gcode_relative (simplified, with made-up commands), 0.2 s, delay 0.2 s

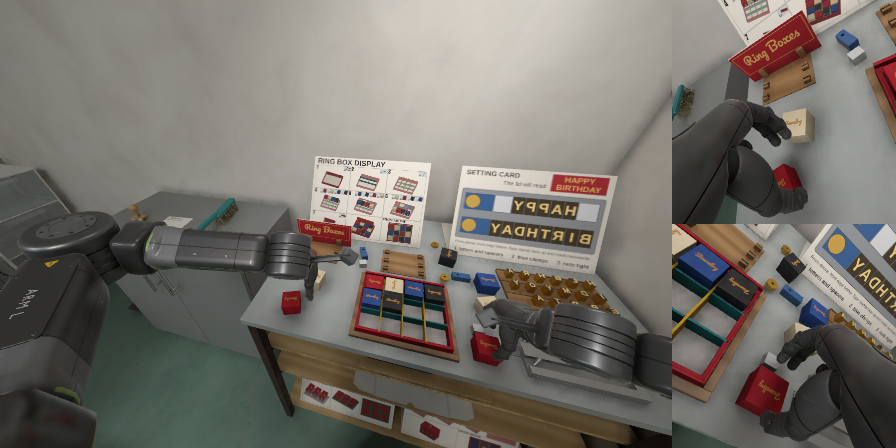R 440 -229 66, 0 0 -100, 100 -4 0, 56, tips 15 11 124, 24 82 126, 6 83 125, -10 40 67, -21 39 60. L 460 187 98, 0 0 -100, -95 -31 0, 56, tips 14 -11 125, 24 -82 126, 6 -82 126, -10 -40 66, -21 -39 59. Base. Head 15 31. Camera 115 23 545, 79 22 -57, 26 -97 -2

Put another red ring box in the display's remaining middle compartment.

T1 G91 G1 X0.0 Y0.0 Z0.0 A0.0 B0.0 C0.0 S56.1
T2 G91 G1 X-2.9 Y14.5 Z-14.9 A0.0 B0.0 C0.0 S56.4
